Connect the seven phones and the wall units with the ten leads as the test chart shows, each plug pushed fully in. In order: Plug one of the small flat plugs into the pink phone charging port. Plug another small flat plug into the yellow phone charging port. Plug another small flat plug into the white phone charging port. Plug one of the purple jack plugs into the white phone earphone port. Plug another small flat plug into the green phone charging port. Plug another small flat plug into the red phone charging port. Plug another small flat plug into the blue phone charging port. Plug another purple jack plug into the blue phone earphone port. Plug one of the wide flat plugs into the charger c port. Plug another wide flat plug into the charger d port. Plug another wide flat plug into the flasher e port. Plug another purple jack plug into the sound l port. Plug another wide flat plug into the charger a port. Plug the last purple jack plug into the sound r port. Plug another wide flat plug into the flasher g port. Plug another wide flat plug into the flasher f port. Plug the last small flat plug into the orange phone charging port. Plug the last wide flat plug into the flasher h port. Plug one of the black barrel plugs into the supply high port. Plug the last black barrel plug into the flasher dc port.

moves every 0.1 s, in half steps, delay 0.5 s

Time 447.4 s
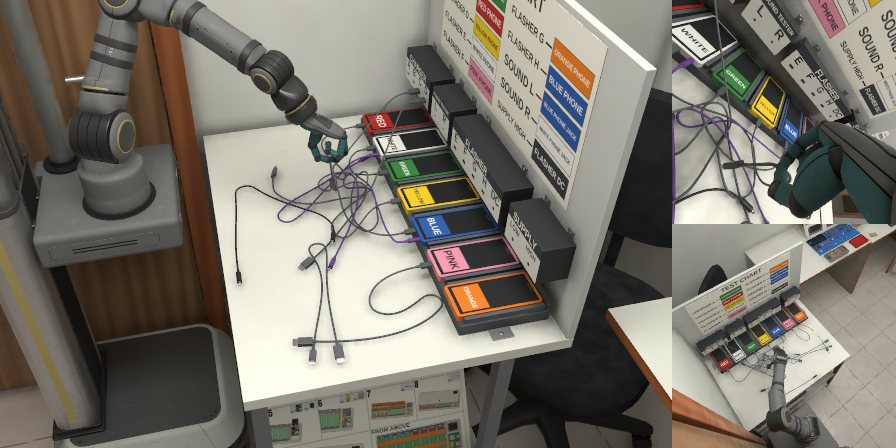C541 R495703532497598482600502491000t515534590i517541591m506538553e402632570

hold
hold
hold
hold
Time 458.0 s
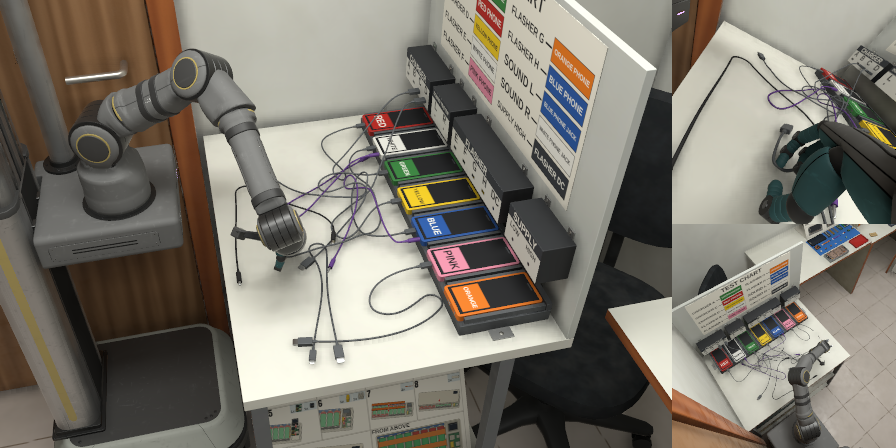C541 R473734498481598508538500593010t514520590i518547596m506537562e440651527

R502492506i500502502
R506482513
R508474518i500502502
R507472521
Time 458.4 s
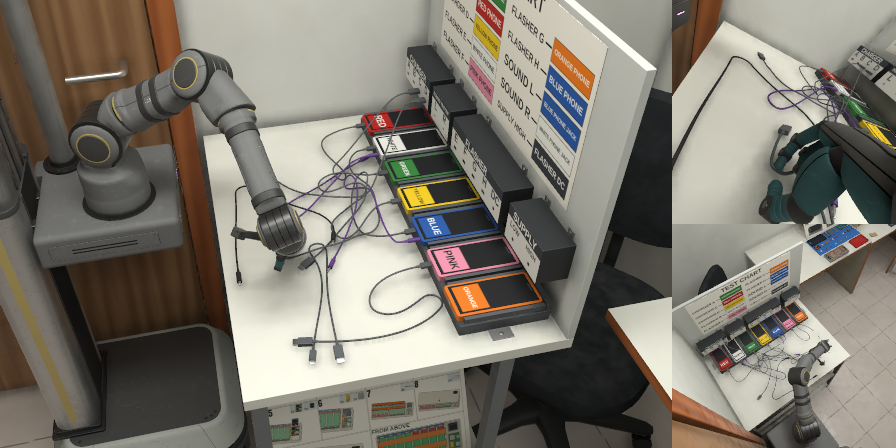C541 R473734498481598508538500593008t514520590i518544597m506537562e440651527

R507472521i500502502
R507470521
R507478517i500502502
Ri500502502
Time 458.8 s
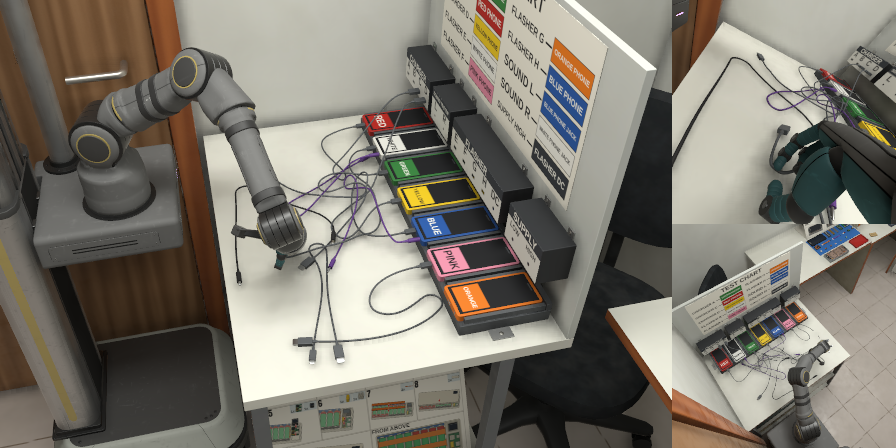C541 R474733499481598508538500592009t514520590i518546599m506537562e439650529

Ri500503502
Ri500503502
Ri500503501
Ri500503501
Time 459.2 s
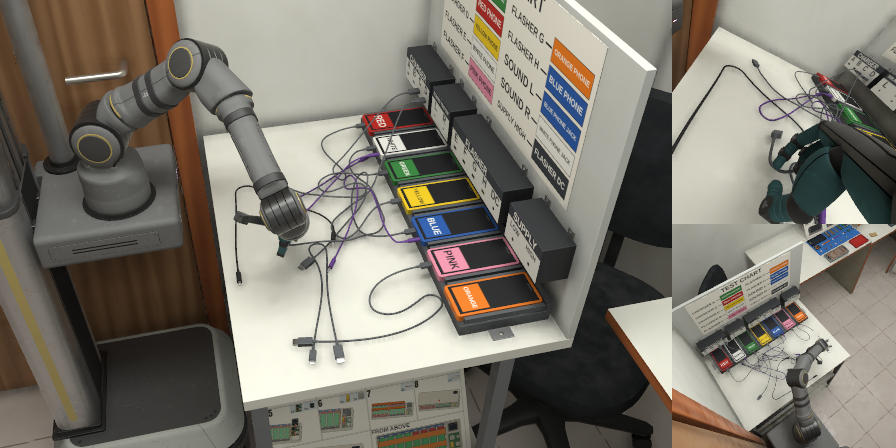C541 R475728503481598508538500593010t514520590i518549602m506537562e437647531

hold
hold
Ri500507500
Ri499507500
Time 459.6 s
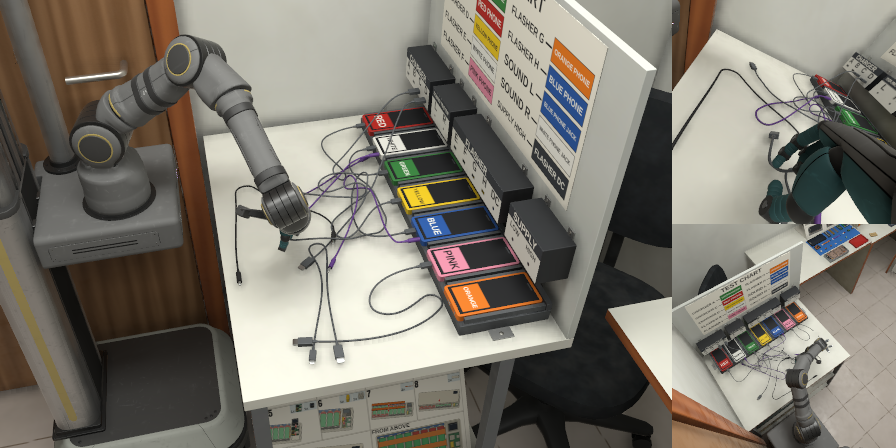C541 R476727504481598508538500593012t514520590i518552604m506537562e437647531

Ri499507500
Ri500508500
hold
hold
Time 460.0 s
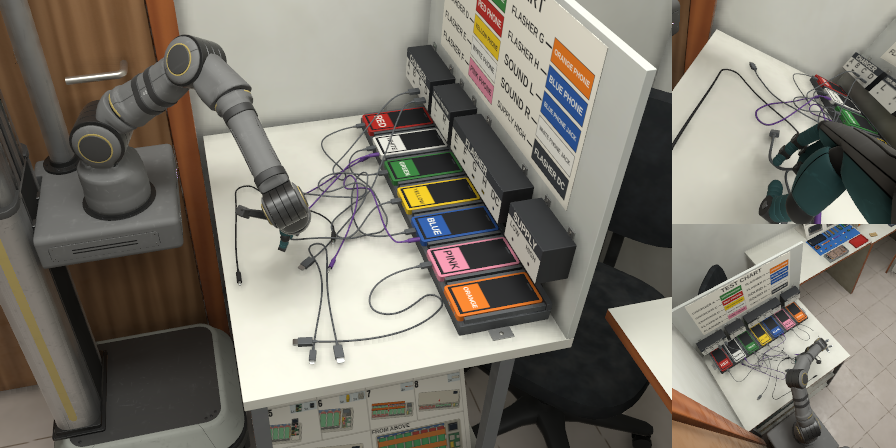C541 R476727504481598508538500593014t514520590i518555605m506537562e437647531

hold
hold
hold
R500488500
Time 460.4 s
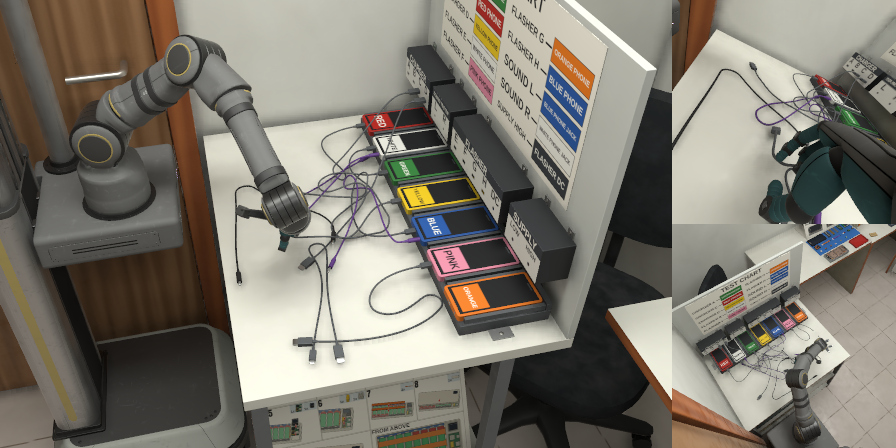C541 R476727504481598508538500593019t514520590i518565605m506537562e437647531

R500476500
R500466500
R500464500
R500474500
hold
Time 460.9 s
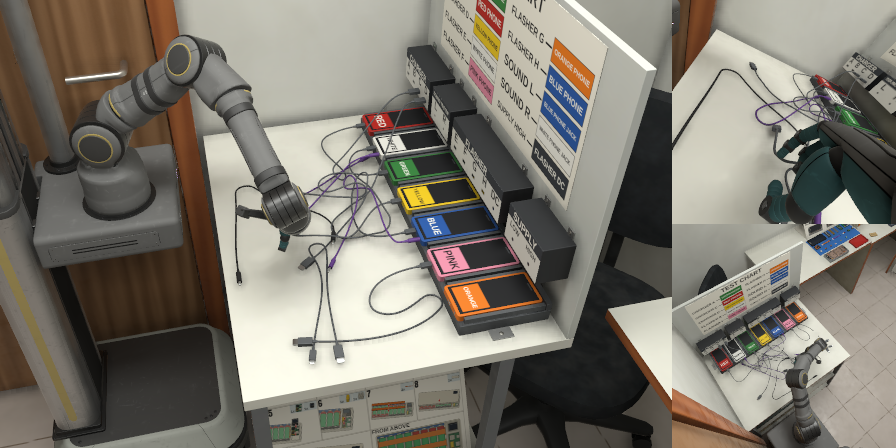C541 R476727504481598508538500593020t514520590i518567605m506537562e437647531

hold
hold
hold
hold
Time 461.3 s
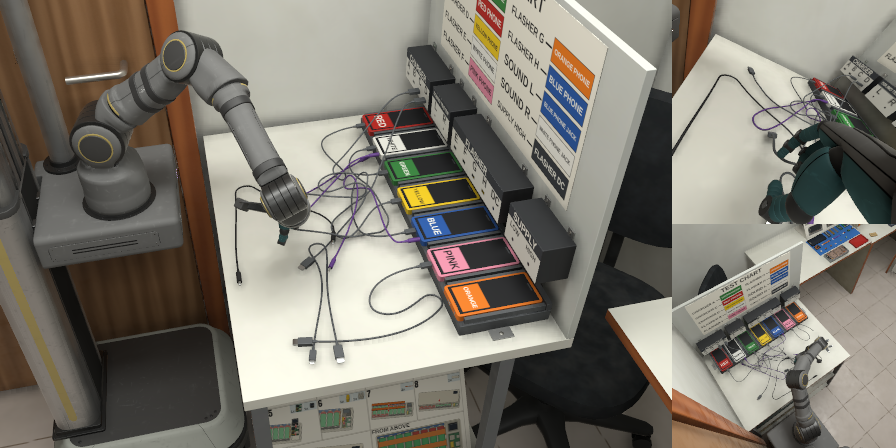C541 R475722504481598508538500593020t514520590i518567605m506537562e435644532

hold
R495516489
R492534477
R488546468
R489548465
R487548464
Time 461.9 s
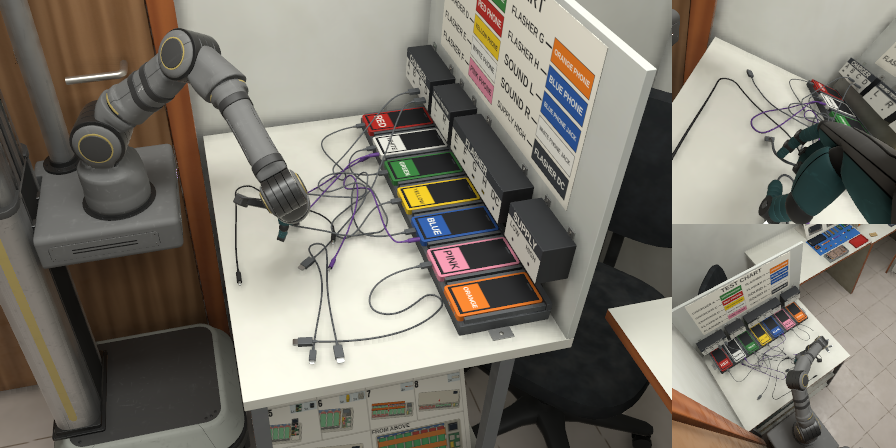C541 R475721504481598508538500593020t514520590i518567605m506537562e435644532

R488546466
R492532477
R497516488
hold
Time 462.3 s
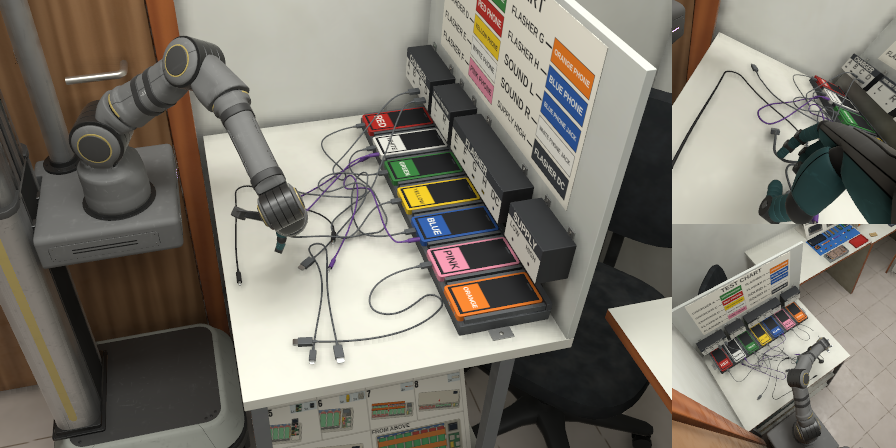C541 R474726500481598508538500593020t514520590i518567605m506537562e437647530

hold
hold
Ri500505500m499496499
Ri500509500m499499503
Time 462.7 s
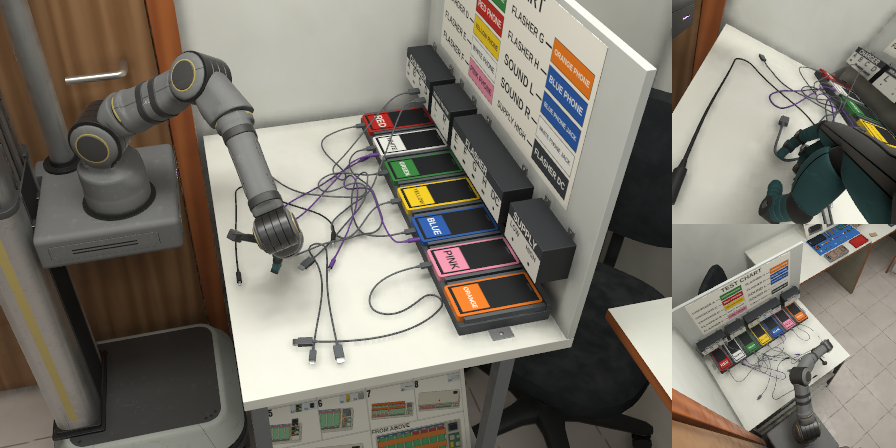C541 R472733495481598508538500593020t514520590i518567605m506537562e440652525

Rm499502506
Ri500505500m500502506
Ri500504500m500502506
Rm500503506
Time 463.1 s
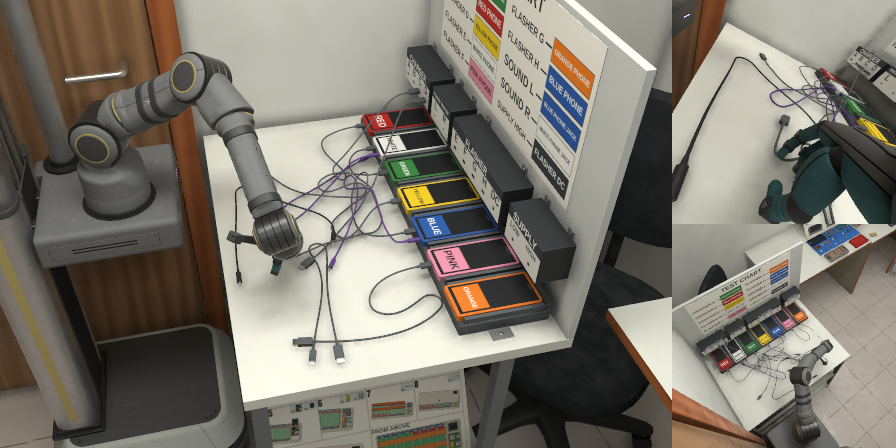C541 R472734494481598508538500593020t514520590i518568605m505536562e440652525

Rm500503506
Rm500503506
Rm500504506
Rm500504506
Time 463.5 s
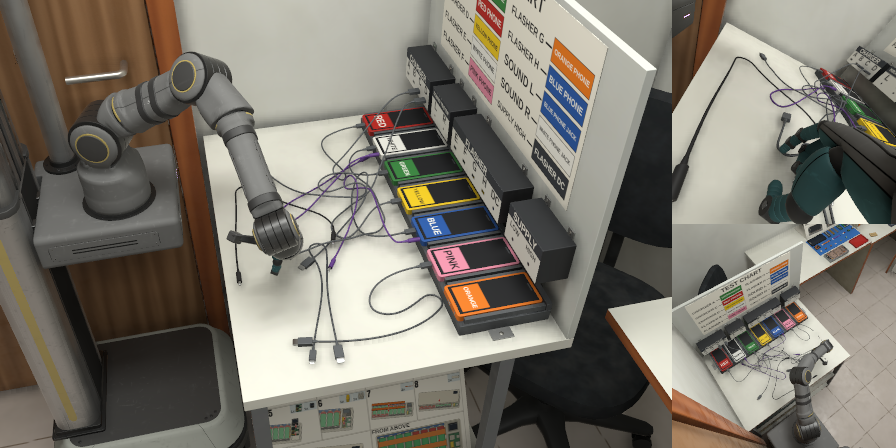C541 R472734494481598508538500593024t514519590i518576605m505536568e440652525

Rm499505506
Rm500505506
Rm500506505
Rm500506505
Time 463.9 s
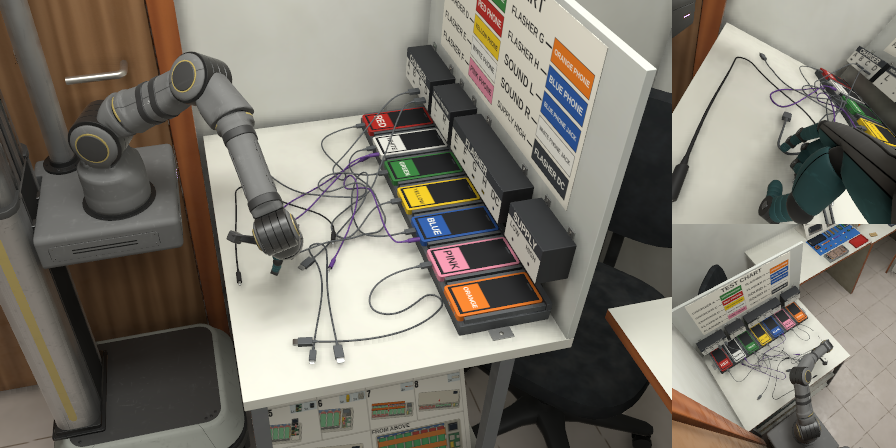C541 R472734494481598508538500593027t514519590i518579605m505540575e440652525

R501494502m500506505
R503480507m500507505
R507468510m500507504
R508460514m500507504
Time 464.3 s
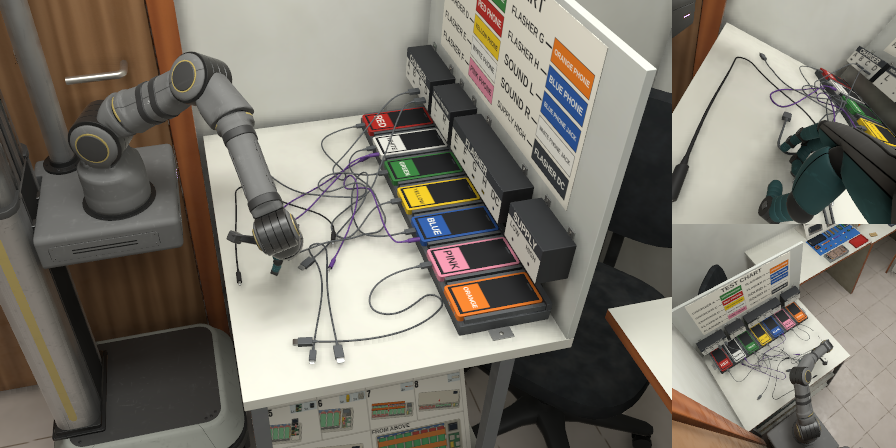C541 R472734494481598508538500593031t514519590i518579605m504547584e440652525

R508458514m500508504
R508456514m499508503
R507460512m499508503
Rm500506503
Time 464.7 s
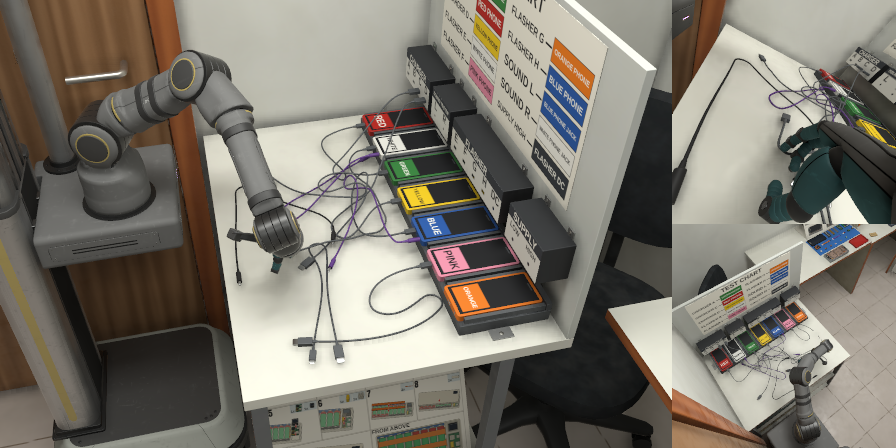C541 R473731495481598508538500593035t514520590i518579605m504555590e439650526

Rm500504502
Rm500504502
R500498500m500503502
Rm500503502
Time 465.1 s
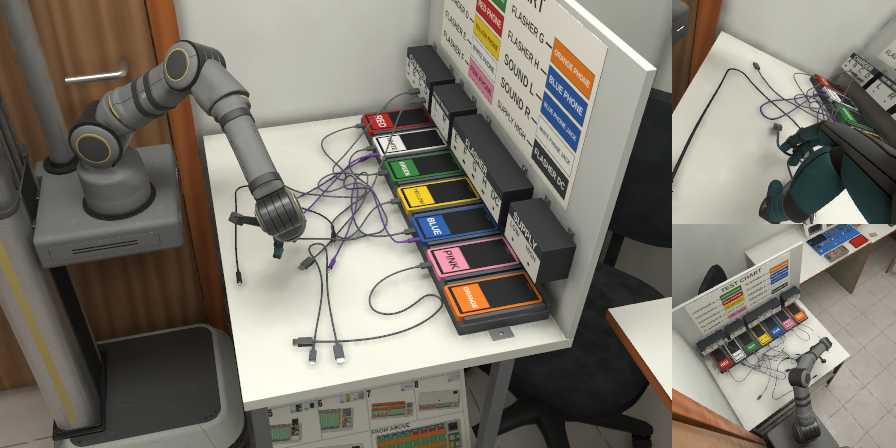C541 R474725497481598508538500593039t514520590i518579605m504564594e437648528

Rm500502502
Rm500502502
Rm500503502
Rm500503502
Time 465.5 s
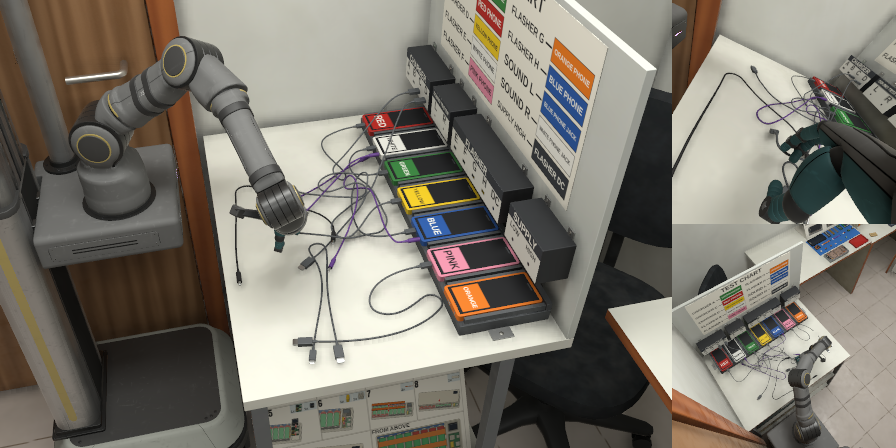C541 R474722498481598508538500593043t514520590i518579605m504570598e436646529

Rm500503502
Rm500503502
Rm500503502
Rm500503501
Rm500504501
Rm500504501
hold
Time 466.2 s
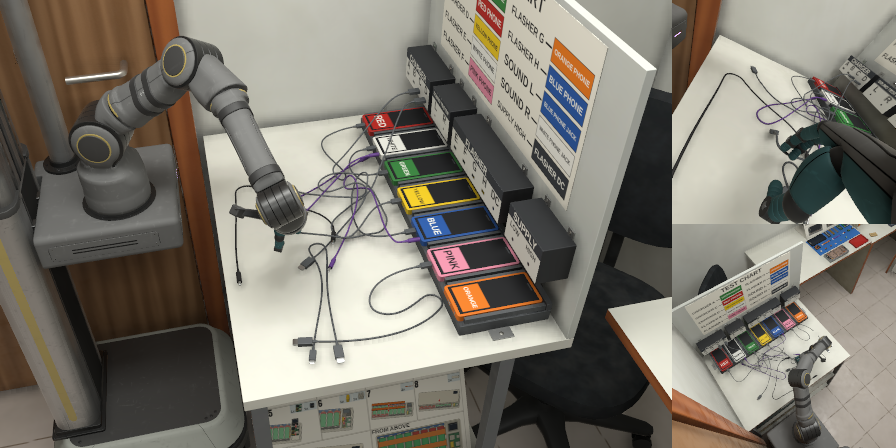C541 R474722498481598508538500593046t514520590i518579605m504577602e436646529

Rm500503501
Rm500503501
hold
hold
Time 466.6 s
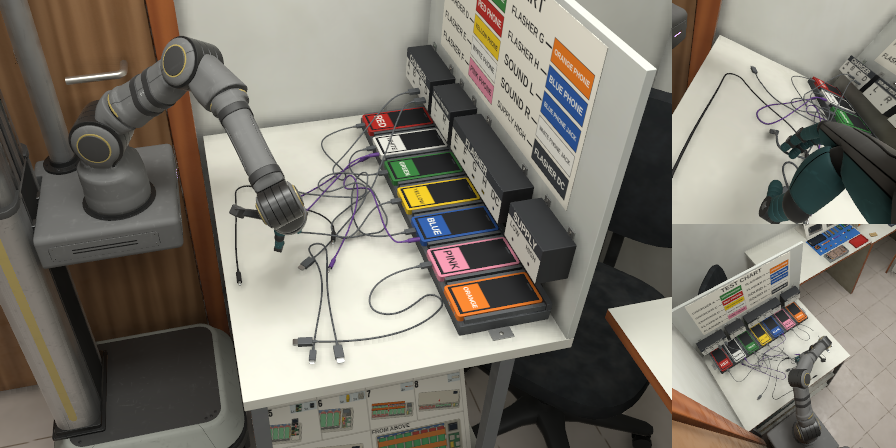C541 R474722498481598508538500593048t514520590i518579605m504580604e436646529

hold
hold
hold
hold
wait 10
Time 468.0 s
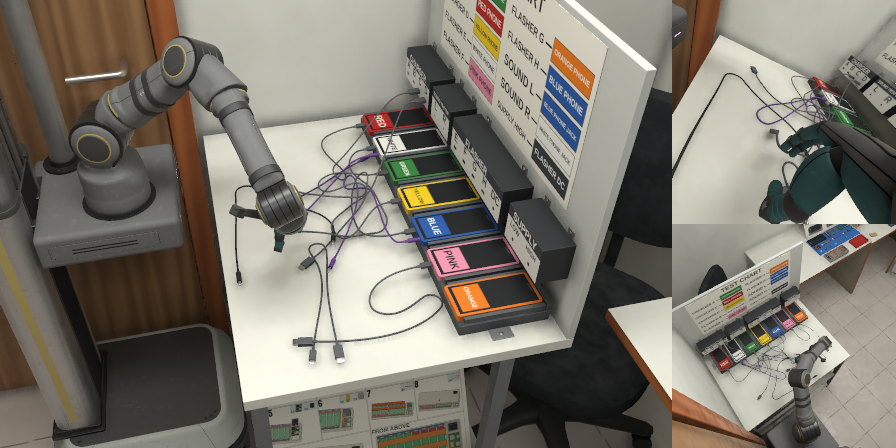C541 R474722498481598508538500593049t514520590i518580605m504583605e436646529

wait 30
R496480491i495495492m500463484
R492460482500502500500i495490486m502454457
R488438477503510503500i496491488
R487430480508522508500i500491493
R491442495512534512500i501490498
R495464513515544515500t500504499i500498499m500499498
R500486530516548517500t500501500i500499500
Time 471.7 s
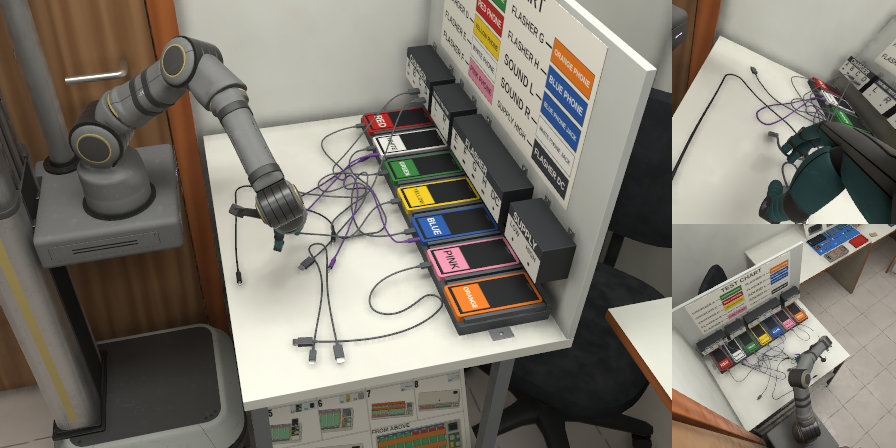C541 R474721497481598508538500593035t514520590i515575601m503559598e436646528

R502500540516550517500t500498500i500499500
R505510548516550517500t500501500i501494499m500500499
R507518551515550515500t500506498i501490497m500500497
R509524557515550515500t500500501i500499500m500500501e488486533
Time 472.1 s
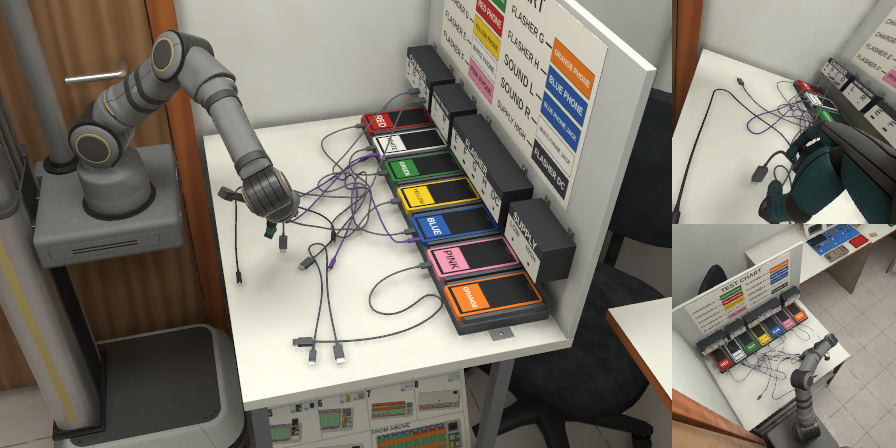C541 R472710495478596515551498586018t514519590i514563591m505537563e433643527

R509528561515548515500t500500501i500499500m500500501
R507528558514540513500t500496501i500502502m500500502
R505522546511532510500i500501501
R504514529
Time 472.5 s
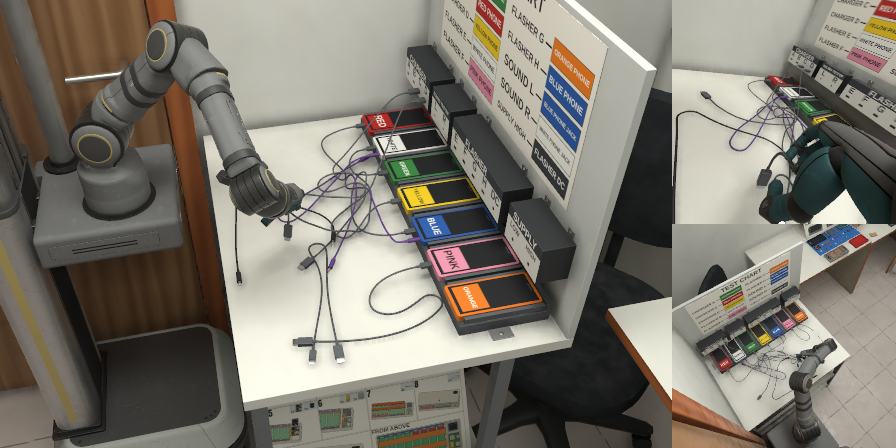C541 R472710503475592532574497567015t514521590i514560591m505537561e430639530

hold
R502502504501502502500
hold
hold
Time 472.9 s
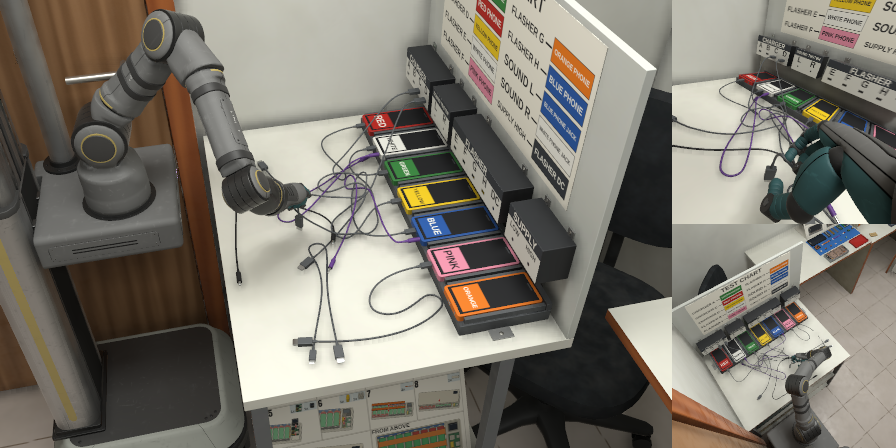C541 R474715513478586546590499544014t514521591i514558591m505536562e428637536

hold
hold
hold
hold
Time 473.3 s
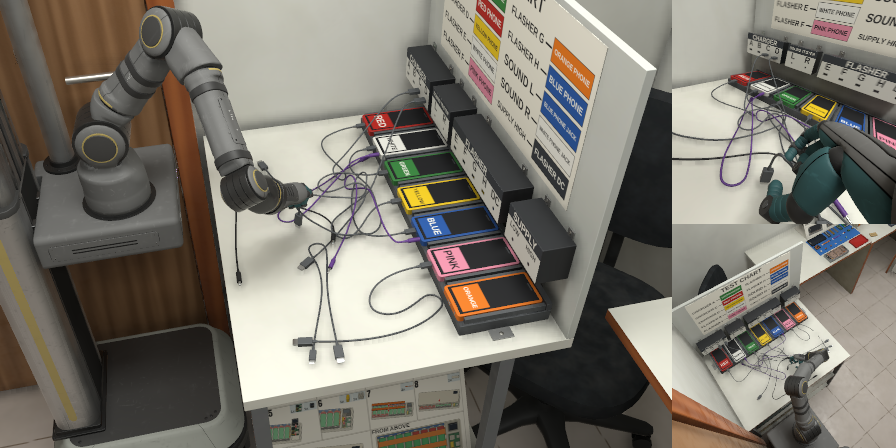C541 R474716516479585549592500539015t514520590i514559591m505536562e427636537

hold
hold
hold
hold
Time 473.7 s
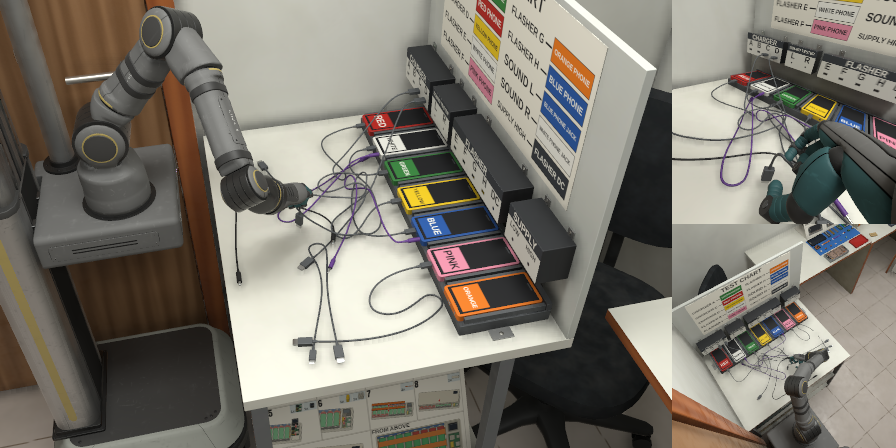C541 R474716516479585549592500539015t514520590i514559591m505536562e427636537

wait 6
R500480500
R502460499
R502446499
R502446499
R500462500
hold
R500494500
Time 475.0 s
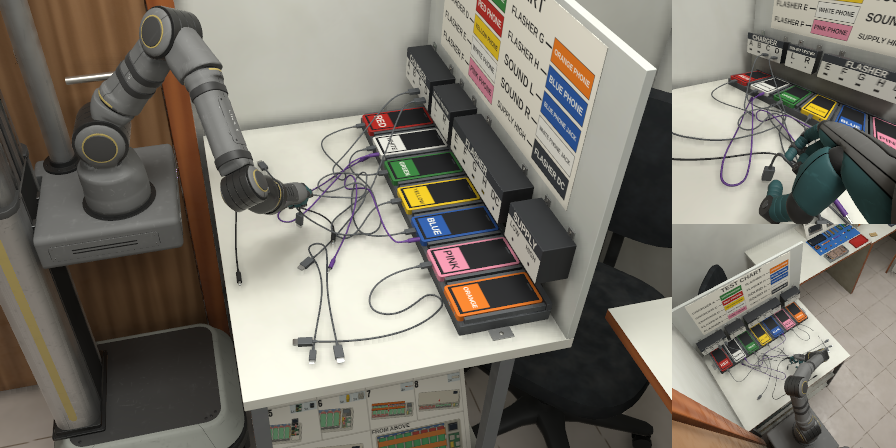C541 R474715516479585549592501539015t514520590i514559591m505536562e427636537

hold
hold
hold
hold
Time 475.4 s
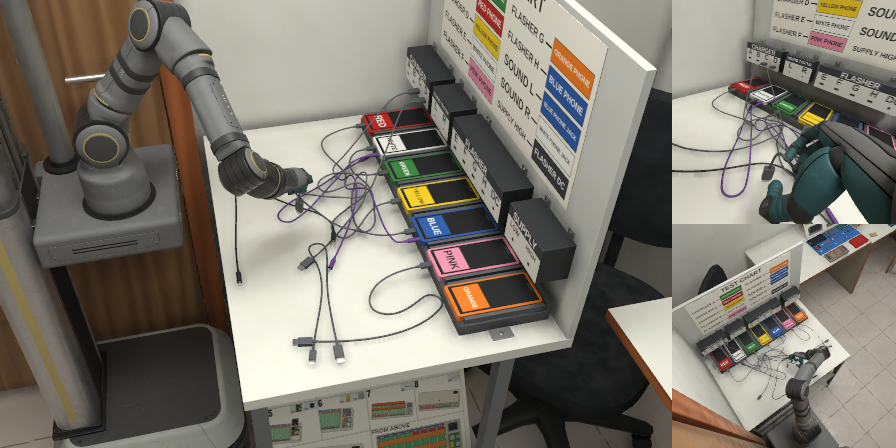C541 R474706516479585549592500539016t514520590i514559591m505536562e422632538

hold
hold
hold
hold
hold
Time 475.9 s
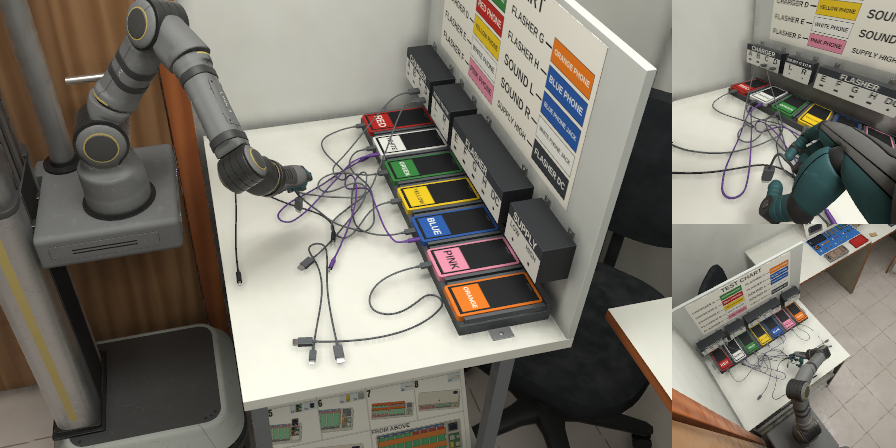C541 R474706516479585549592500539016t514520590i514559591m505536562e422632538

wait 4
R487504506497494497500
R474508511493484494500
R461514517487474490500
R453518518484468489500
R454526513482466488500
R459536507480466489500
R473546494479470487500
R487556484478476485500
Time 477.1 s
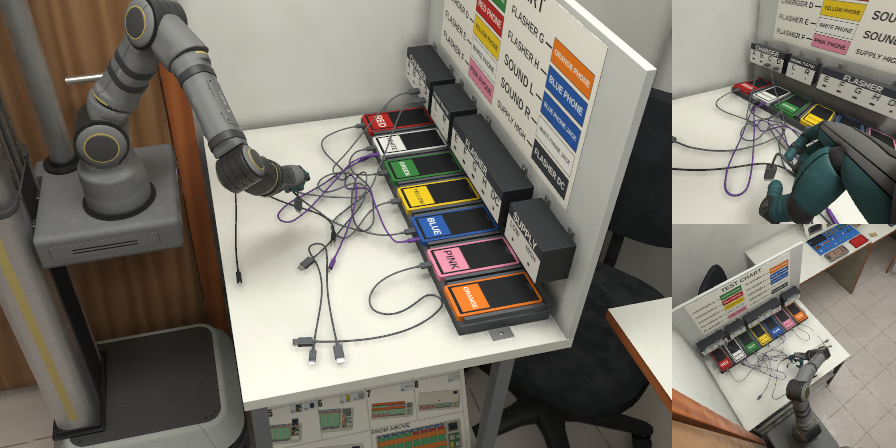C541 R471707517478586546590500544016t514520590i514559591m505536562e420631539

R500560474480486485500
R511562469483492486500
R518562466483496486500
R523562466486498487500
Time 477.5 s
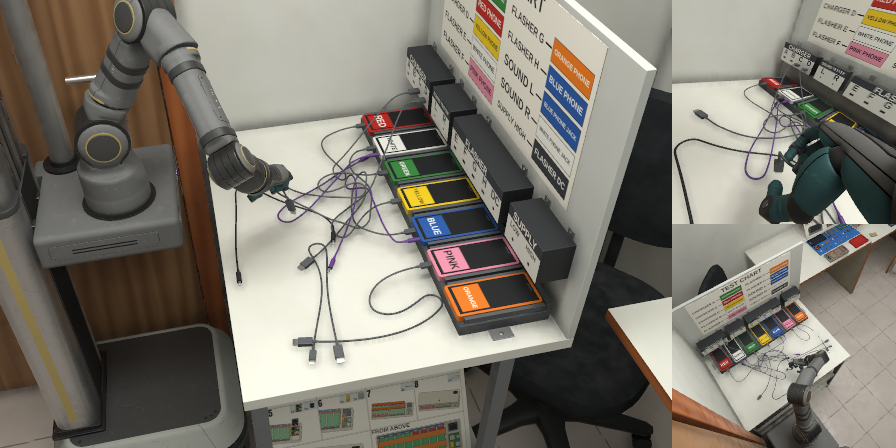C541 R464711519477592533581499559016t514520590i514559591m505536562e416629539

R522562469486500488500
R521562473490500491500
R515554480493500494500
R512544486
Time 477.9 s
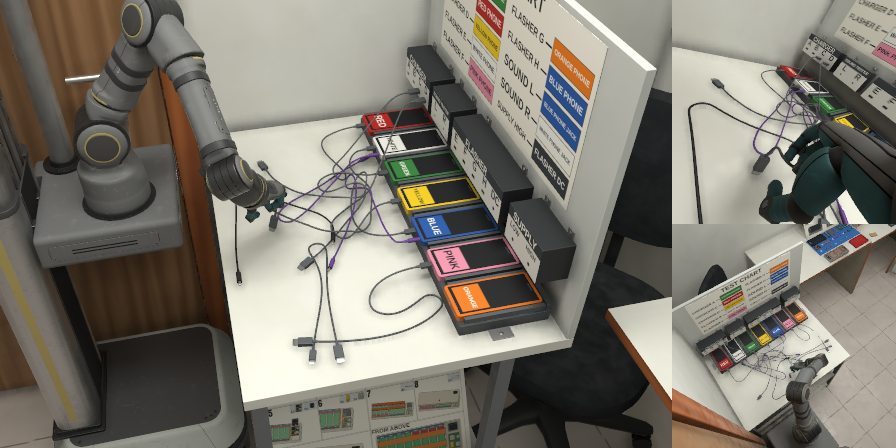C541 R463721515482596520574500567016t514520590i514559591m505536562e421631539

R506526493
hold
hold
hold
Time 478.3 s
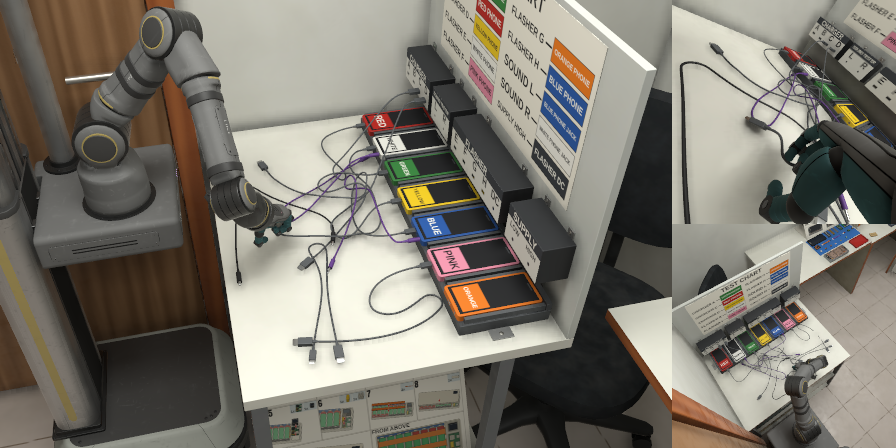C541 R468734509489599511573500568016t514520590i514559591m505536562e430638536

hold
hold
hold
R499498498506500508500
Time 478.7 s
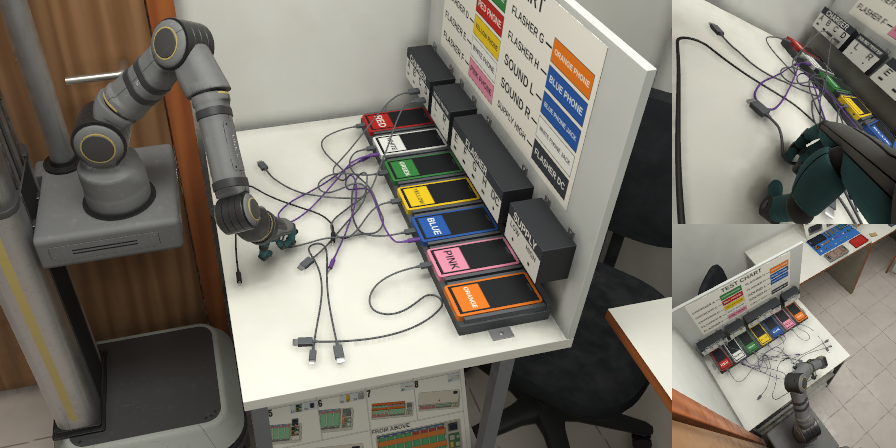C541 R469738507490599511573500568016t514520590i514559591m505536562e432640535

R497498497513502516500
R496498495522502525500
R495496493529502531500
R496498495533500536500
